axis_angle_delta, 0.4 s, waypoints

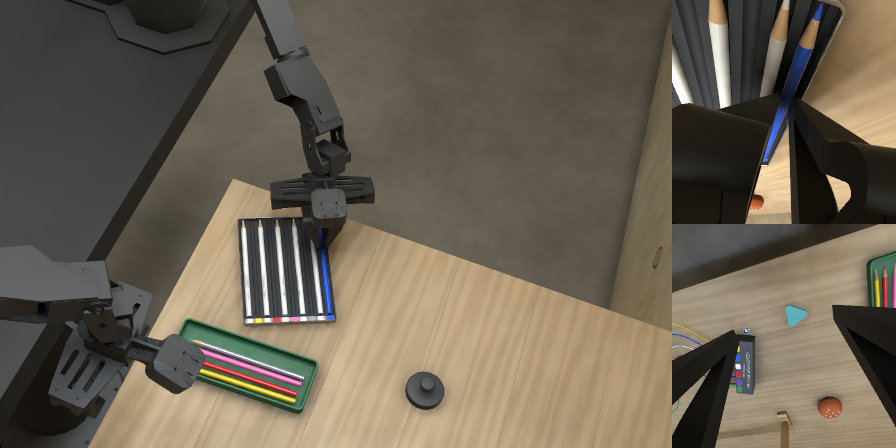R 337 -271 193, -2 -3 -100, 3 100 -3, 66. L 476 126 19, 21 -31 -93, 90 43 6, 7. Camera 640 -673 1212, -11 57 -81, 94 33 11

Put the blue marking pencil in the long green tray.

right position: 0.0 0.0 0.0
left position: 0.5 -0.8 1.5; rotation: -0.75 0.63 0.22 1.0; gripper: 0.1
